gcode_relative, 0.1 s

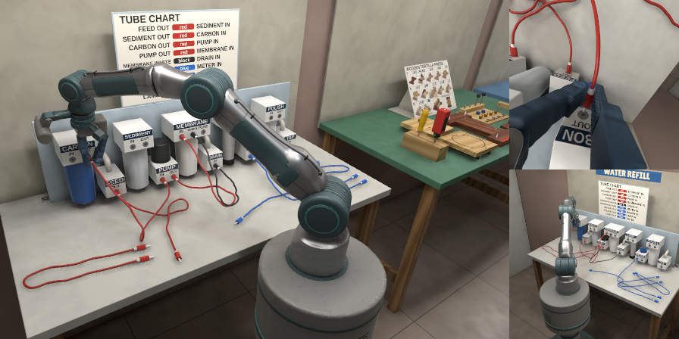R 504 550 207, 13 3 -99, -23 97 -1, 12. Base. Camera -648 506 796, 80 -35 -49, -37 -93 6

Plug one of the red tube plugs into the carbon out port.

G91 G1 X2.9 Y0.3 Z0.3 A0.0 B0.0 C0.0 S2.2
